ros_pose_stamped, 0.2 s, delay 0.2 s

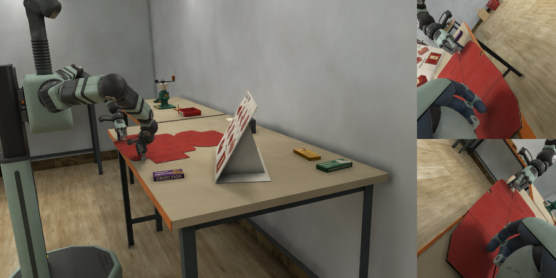R 377 -170 4, 0 16 -99, 1 99 16, 26, tips 14 11 92, 14 61 92, 5 37 62, -9 34 55. L 375 183 4, 1 -16 -99, 0 99 -16, 25, tips 14 -11 92, 14 -61 91, 5 -36 62, -8 -34 56. Base. Camera -33 -1718 470, 42 87 -25, 90 -44 -5
right_pose: {position: {x: 0.3772, y: -0.1705, z: 0.0035}, orientation: {x: -0.005, y: -0.997, z: -0.080, w: 0.002}}
right_gripper: {position: 0.0258}
right_thumb: {thumb_x: 0.0142, thumb_y: 0.0106, thumb_z: 0.0920}
right_index: {index_x: 0.0139, index_y: 0.0613, index_z: 0.0916}
right_middle: {middle_x: 0.0050, middle_y: 0.0368, middle_z: 0.0625}
right_ring: {ring_x: -0.0086, ring_y: 0.0336, ring_z: 0.0554}
left_pose: {position: {x: 0.3745, y: 0.1833, z: 0.0041}, orientation: {x: 0.001, y: 0.997, z: -0.078, w: 0.003}}
left_gripper: {position: 0.0252}
left_thumb: {thumb_x: 0.0144, thumb_y: -0.0110, thumb_z: 0.0923}
left_index: {index_x: 0.0138, index_y: -0.0613, index_z: 0.0912}
left_middle: {middle_x: 0.0052, middle_y: -0.0364, middle_z: 0.0625}
left_ring: {ring_x: -0.0085, ring_y: -0.0338, ring_z: 0.0556}
base: {forward: 0.0000, left: 0.0000, turn_left: 0.000}

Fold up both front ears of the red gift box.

right_pose: {position: {x: 0.3763, y: -0.1550, z: 0.0221}, orientation: {x: -0.001, y: -0.996, z: -0.088, w: 0.005}}
right_gripper: {position: 0.0173}
right_thumb: {thumb_x: 0.0144, thumb_y: 0.0209, thumb_z: 0.0897}
right_index: {index_x: 0.0139, index_y: 0.0615, index_z: 0.0916}
right_middle: {middle_x: 0.0049, middle_y: 0.0368, middle_z: 0.0620}
right_ring: {ring_x: -0.0086, ring_y: 0.0340, ring_z: 0.0553}
left_pose: {position: {x: 0.3735, y: 0.1667, z: 0.0240}, orientation: {x: 0.006, y: 0.996, z: -0.086, w: 0.001}}
left_gripper: {position: 0.0131}
left_thumb: {thumb_x: 0.0142, thumb_y: -0.0223, thumb_z: 0.0879}
left_index: {index_x: 0.0138, index_y: -0.0615, index_z: 0.0913}
left_middle: {middle_x: 0.0052, middle_y: -0.0364, middle_z: 0.0626}
